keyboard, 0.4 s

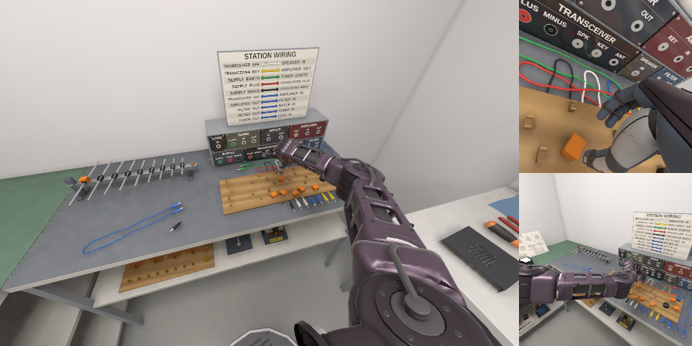R 104 521 601, 0 100 0, 25 0 97, 35, tips 13 15 105, 20 63 105, 6 63 105, -8 34 55, -18 33 50. Base. Head -28 42. Camera 1453, 0 67 74, 100 0 0

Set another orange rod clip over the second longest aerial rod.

> f16 x1
